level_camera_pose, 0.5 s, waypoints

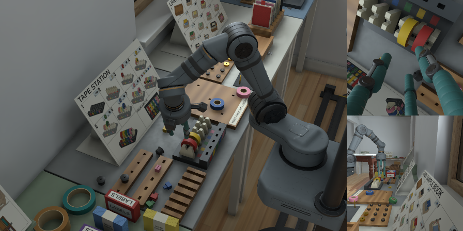R 14 1110 1156, 9 93 35, 69 19 -70, 48. Base. Camera 1232, -1 67 74, 100 1 0
R503777539509593535569519430048 B500500500

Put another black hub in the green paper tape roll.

R464778510499575566587534463048
